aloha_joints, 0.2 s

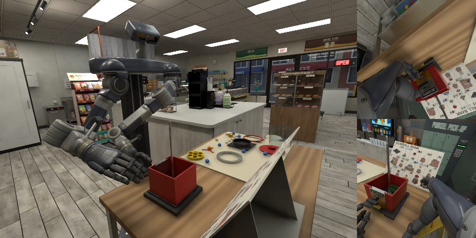R joints 90 39 -57 86 84 -77 -28, 455 -396 1037, 17 50 -85, 96 11 26, 96, tips 15 -33 110, 21 126 110, 4 127 112, -12 127 108, -30 122 87. L joints -61 73 -118 39 44 -85 -54, 382 -259 982, 99 6 10, -10 3 99, 26, tips 15 -26 124, 24 -67 125, 6 -67 125, -10 -40 66, -21 -39 59. Torso joints 694. Base. Camera 895 -628 1314, -66 72 -22, 74 67 -4
[-1.063, 1.267, -2.053, 0.689, 0.764, -1.480, -0.948, 0.27, 0.015, -0.026, 0.124, 0.024, -0.067, 0.125, 0.006, -0.067, 0.125, -0.010, -0.040, 0.066, -0.021, -0.039, 0.059, 1.579, 0.681, -0.987, 1.506, 1.467, -1.349, -0.487, 1.00, 0.015, -0.033, 0.110, 0.021, 0.126, 0.110, 0.004, 0.127, 0.112, -0.012, 0.127, 0.108, -0.030, 0.122, 0.087, 0.694, 0.000, 0.000, 0.000]

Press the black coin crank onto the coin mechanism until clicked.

[-1.103, 1.210, -2.065, 0.597, 0.764, -1.425, -0.940, 0.27, 0.015, -0.025, 0.124, 0.024, -0.067, 0.125, 0.006, -0.067, 0.125, -0.010, -0.040, 0.066, -0.021, -0.039, 0.059, 1.581, 0.672, -0.992, 1.498, 1.463, -1.343, -0.501, 1.00, 0.015, -0.033, 0.109, 0.021, 0.126, 0.110, 0.004, 0.127, 0.112, -0.012, 0.127, 0.108, -0.030, 0.122, 0.087, 0.719, 0.000, 0.000, 0.000]
